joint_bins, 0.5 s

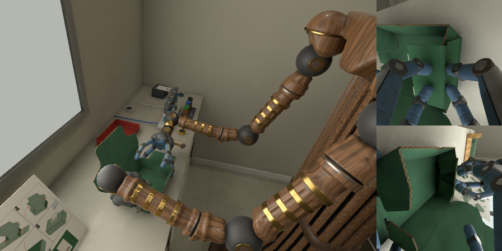R joints 10 14 -4 81 67 -89 -41, 685 -51 100, 14 90 -41, 72 19 67, 194, tips 0 -125 168, 90 0 183, 0 89 183, -129 2 167. L joints 25 30 -35 80 48 -102 -36, 707 126 96, -7 -49 -87, -61 71 -35, 42, tips 0 31 179, 31 0 179, 0 -31 179, -31 1 179. Torso joints 530. Base. Camera 501 673 846, 4 -83 -56, -98 -13 12

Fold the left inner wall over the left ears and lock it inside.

128 128 128 128 128 128 128 112 128 159 134 104 128 119 128 104 119 157 124 131 128 128 128 128 128 128 128 56 128 128 128 128 128 128 128 128 128 129 126 128 128 128 128 128
